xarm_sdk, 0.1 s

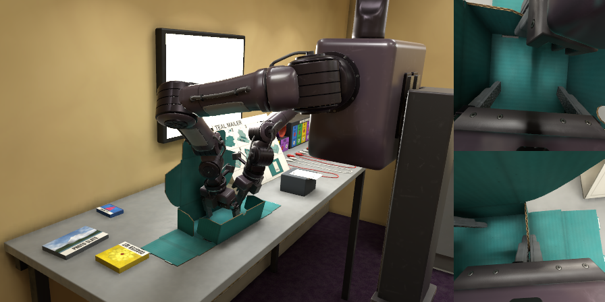R 470 -109 956, 41 0 -91, 0 -100 0, 3. L 452 -3 937, 0 -31 -95, -100 1 0, 110. Base. Camera -257 914 1474, 59 -77 -25, -79 -61 3
right.set_servo_cartesian([470.4, -109.4, 956.3, 180.0, -24.3, 0.2])
right.set_gripper_position(23)
left.set_servo_cartesian([452.3, -3.1, 937.5, -180.0, -18.0, -90.7])
left.set_gripper_position(847)
base.move(0.0, 0.0, 0.0)

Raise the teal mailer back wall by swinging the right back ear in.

right.set_servo_cartesian([483.6, -110.5, 932.9, 179.9, -20.7, 0.2])
right.set_gripper_position(27)
left.set_servo_cartesian([451.3, -2.3, 925.8, -179.6, -17.9, -90.9])
left.set_gripper_position(677)
base.move(0.2, 0.1, 0.0)
